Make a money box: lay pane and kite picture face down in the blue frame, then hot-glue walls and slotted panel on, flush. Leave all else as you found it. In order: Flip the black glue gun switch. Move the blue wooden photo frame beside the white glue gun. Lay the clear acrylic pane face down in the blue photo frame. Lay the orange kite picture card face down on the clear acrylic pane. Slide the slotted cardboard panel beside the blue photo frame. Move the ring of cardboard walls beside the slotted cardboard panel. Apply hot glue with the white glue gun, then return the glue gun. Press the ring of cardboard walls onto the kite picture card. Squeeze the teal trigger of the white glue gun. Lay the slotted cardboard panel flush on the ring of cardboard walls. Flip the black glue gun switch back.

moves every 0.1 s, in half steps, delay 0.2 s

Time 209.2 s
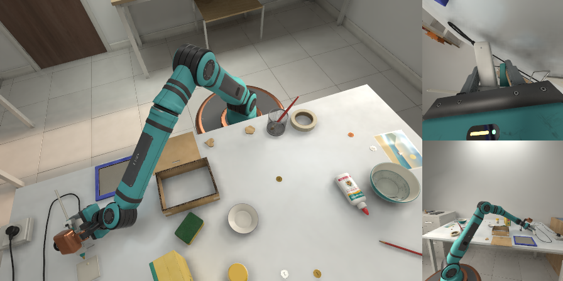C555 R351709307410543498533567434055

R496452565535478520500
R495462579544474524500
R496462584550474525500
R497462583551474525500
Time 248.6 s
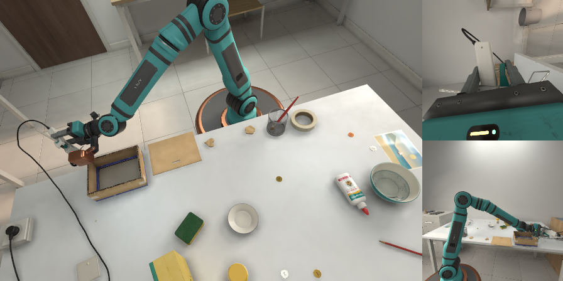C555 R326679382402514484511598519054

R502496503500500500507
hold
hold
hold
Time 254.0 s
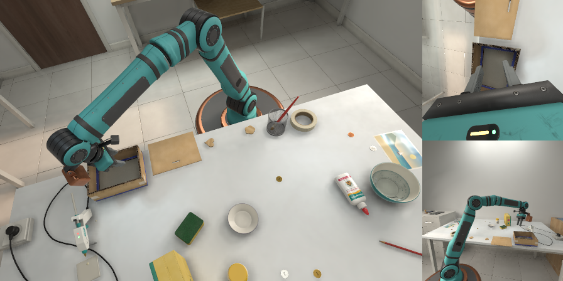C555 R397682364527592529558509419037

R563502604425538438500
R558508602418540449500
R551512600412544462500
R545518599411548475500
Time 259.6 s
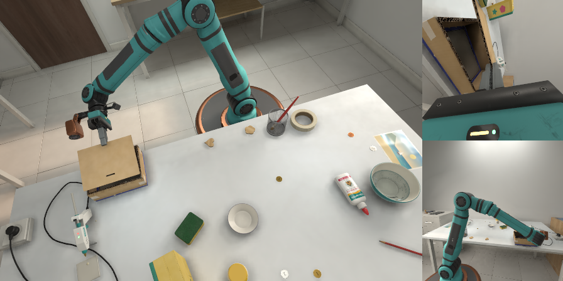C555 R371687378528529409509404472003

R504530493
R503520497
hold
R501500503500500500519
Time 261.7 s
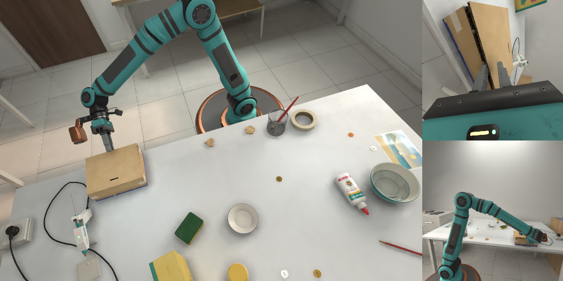C555 R371701379525553419516415449022

R499466510511500504505
R506458495529500509500
R509464478546500514523
R514482460557500519500
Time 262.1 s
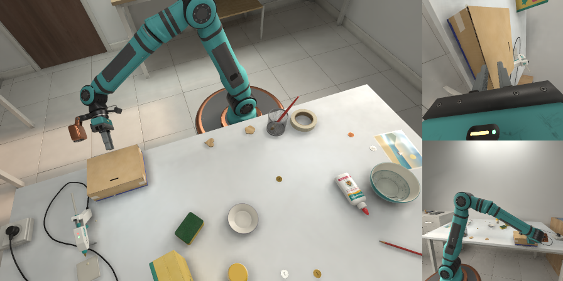C555 R370698381524557422517418445027

R514500454561500520525
R517508451563500521500
R517510451563500519526
R517508451563500519500
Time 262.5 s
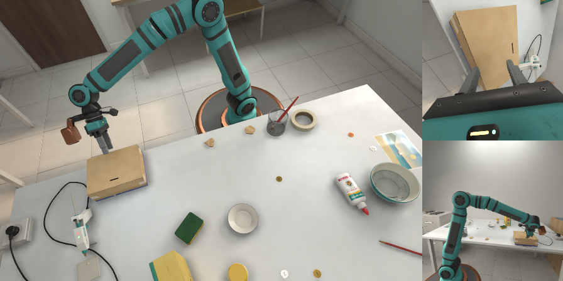C555 R372695375518581444524441423071

R515510452561500519516
R512520460551500518500
R511530470540500514500
R507532485523500507500
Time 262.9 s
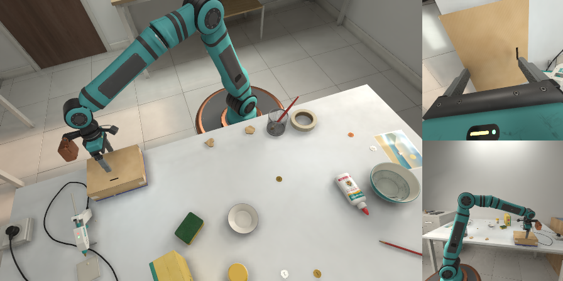C555 R376698364505599486529485405110

R504526495510500503500
R501516502
hold
hold
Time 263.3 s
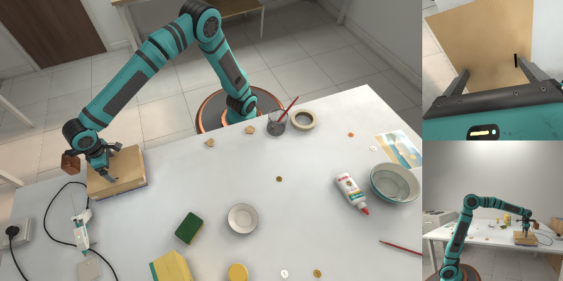C555 R376704361500600500529500404110

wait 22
R504490501
R502472499
R496446486500498500500
R489430467500496500484
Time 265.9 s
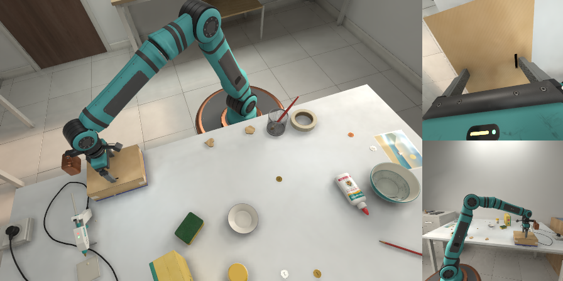C555 R377702360500600500529500404110

R476432436500494500500
R469440413500492500470
R464452404500492500500
R464460407500492500473
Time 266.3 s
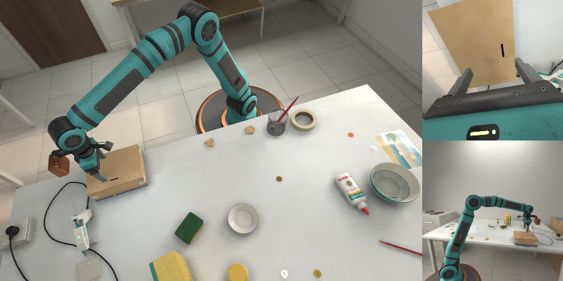C555 R373690350500600500532500405073

R466468411498494499500
R467472411498494499482
R465474407500492500500
R462476399500492500500
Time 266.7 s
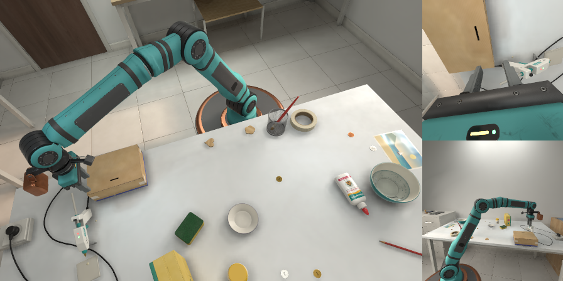C555 R366684332500600500537500407030

R461484395499492502500
R461490398497492501500
R470496415498492499500
R477502435500494500500
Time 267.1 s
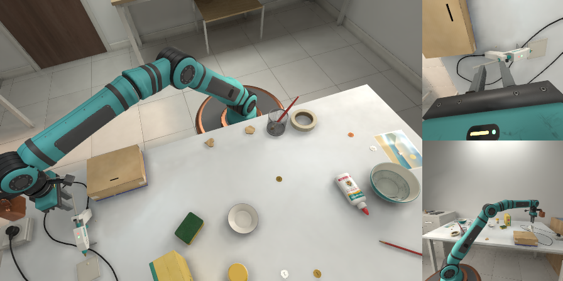C555 R358681313500600500542500409031

R488502465
hold
R501494503498500499500
hold
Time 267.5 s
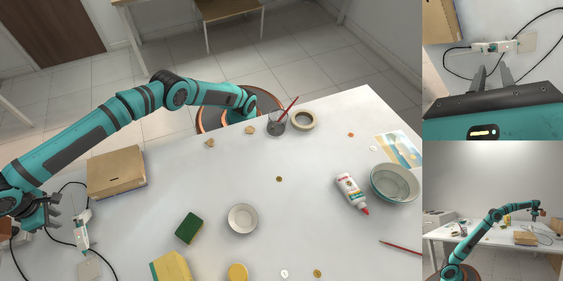C555 R355681304500600501544501410031

hold
hold
hold
hold
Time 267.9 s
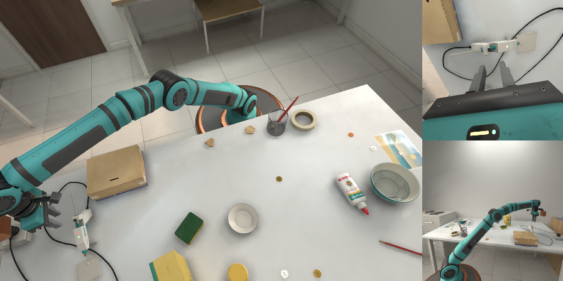C555 R355681304500600500544500410031

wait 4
R506504505498504504500
R512514512497506505500
R517526519496512509500
R522534524493514510500
R523540523492514512500
R519538521494512510500
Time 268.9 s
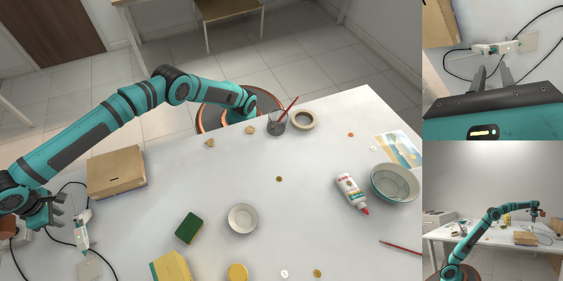C555 R356684305497600499541500409031

R512534513495510507500
R504526506
R501514503
hold
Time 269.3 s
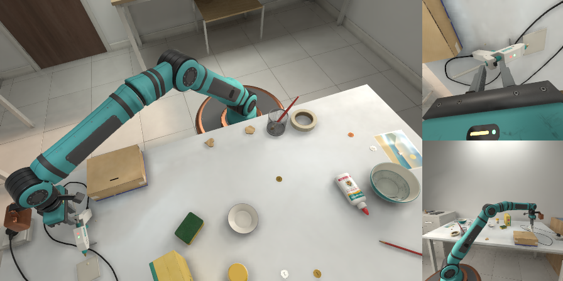C555 R360693309491599495532498405031

hold
R502496501500500500497
hold
R502498501500500500497
